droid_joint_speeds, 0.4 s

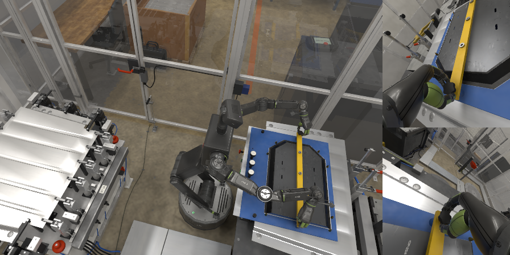R joints 83 20 -64 39 30 -115 107, 623 -353 275, -1 -2 -100, -21 -98 2, 31, tips 12 22 124, 23 66 126, 6 69 127, -10 43 56, -22 41 51. L joints 77 45 -56 51 95 -78 -50, 620 362 277, 0 0 -100, -64 77 0, 28, tips 21 -26 124, 22 -71 126, 6 -67 125, -10 -43 55, -22 -42 51. Torso joints 420. Base. Camera 58 -1062 1865, -13 61 -78, 97 25 3

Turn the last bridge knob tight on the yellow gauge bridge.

[0.00, 0.00, 0.00, 0.00, 0.00, 0.00, 0.00, 0.42, 0.004, -0.028, 0.000, 0.002, 0.051, -0.002, -0.002, 0.042, -0.005, 0.000, -0.007, 0.008, 0.001, -0.005, 0.006, 0.00, 0.00, 0.00, 0.00, 0.00, 0.00, 0.00, 0.86, -0.007, 0.000, 0.000, 0.000, 0.000, 0.000, 0.000, 0.000, 0.000, 0.000, 0.000, 0.000, 0.000, 0.000, 0.000, 0.000, 0.000, 0.000, 0.002]
